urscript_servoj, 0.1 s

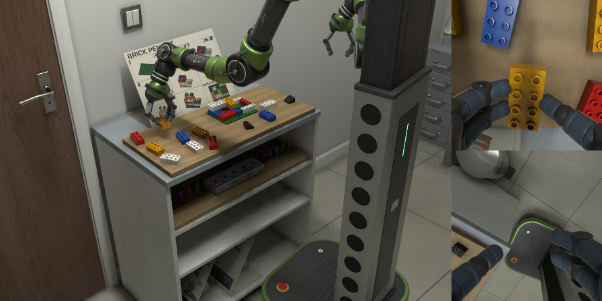R joints 56 -17 131 42 -106 109, 286 -395 205, 0 0 -100, -87 -50 0, 46, tips 0 -32 145, 12 31 147, -12 31 147. L joints -1 19 70 -37 -82 -99, 597 273 83, -1 -4 -100, 22 98 -4, 25, tips 0 20 144, 12 -22 146, -12 -22 147. Torso joints 772. Base. Camera -683 1331 930, 58 -63 -51, -75 -66 -3
servoj([0.9713, -0.2968, 2.2865, 0.7270, -1.8434, 1.9036]) # right
rq_move(162) # right
set_thumb([0.000, -0.032, 0.145]) # right
set_index([0.012, 0.031, 0.147]) # right
set_middle([-0.012, 0.031, 0.147]) # right
servoj([-0.0165, 0.3376, 1.2189, -0.6502, -1.4339, -1.7222]) # left
rq_move(205) # left
set_thumb([0.000, 0.020, 0.144]) # left
set_index([0.012, -0.022, 0.146]) # left
set_middle([-0.012, -0.022, 0.147]) # left
set_torso([0.772])
set_base([0.000, 0.000, 0.0000])

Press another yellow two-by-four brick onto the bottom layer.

set_index([0.012, 0.032, 0.146]) # right
set_middle([-0.012, 0.032, 0.146]) # right
servoj([-0.1711, 0.2770, 1.3377, -0.6486, -1.5916, -1.6257]) # left
rq_move(235) # left
set_thumb([0.000, -0.008, 0.130]) # left
set_index([0.012, 0.005, 0.136]) # left
set_middle([-0.012, 0.006, 0.135]) # left
set_base([0.000, 0.000, -0.0003])
